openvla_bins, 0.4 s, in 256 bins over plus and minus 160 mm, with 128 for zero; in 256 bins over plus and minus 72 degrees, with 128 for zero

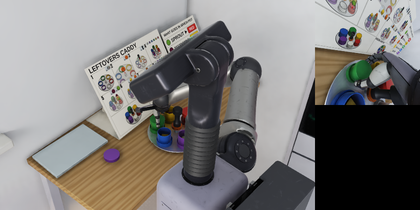R -1 55 1383, 0 79 61, -7 -61 79, 59, tips 12 3 104, 20 75 105, 5 76 105, -8 36 47. Base. Camera 950, 0 -79 -61

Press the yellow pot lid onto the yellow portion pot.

127 98 107 128 128 128 255 128 121 127 128 135 128 128 135 128 128 127 133 128 128 128
